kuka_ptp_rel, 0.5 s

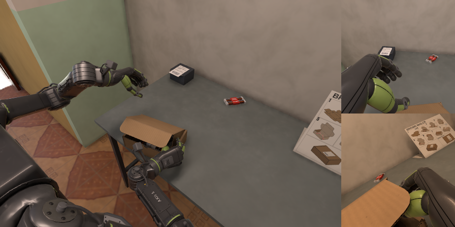R joints 41 47 -83 121 -35 -82 160, 501 -155 113, 81 44 -39, 55 -80 25, 0, tips 20 42 124, 21 57 127, 4 52 125, -12 47 121, -27 48 109. L joints 59 21 -47 121 21 -97 93, 520 23 289, 37 -51 -78, -90 -39 -18, 44, tips 15 -17 124, 21 -76 125, 4 -77 125, -12 -77 122, -28 -79 109. Torso joints 396. Base. Camera 92 -444 759, 57 44 -70, 61 -79 0

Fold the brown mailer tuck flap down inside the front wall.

R: PTP_REL {A1 0.01, A2 0.04, A3 0.02, A4 0.24, A5 0.00, A6 -0.16, A7 -0.14}
R: SET_thumb({thumb_x -1.4, thumb_y 0.3, thumb_z -0.3})
L: PTP_REL {A1 22.06, A2 -12.61, A3 -13.55, A4 -29.26, A5 29.66, A6 1.52, A7 -26.31}
L: GRIP(54.4)
L: SET_thumb({thumb_x -0.2, thumb_y 3.4, thumb_z 0.0})
L: SET_index({index_x 0.0, index_y -4.4, index_z 0.0})
L: SET_middle({middle_x -0.1, middle_y -4.2, middle_z 0.1})
L: SET_ring({ring_x 0.0, ring_y -4.6, ring_z 0.0})
L: SET_little({little_x -0.1, little_y -4.8, little_z 0.1})
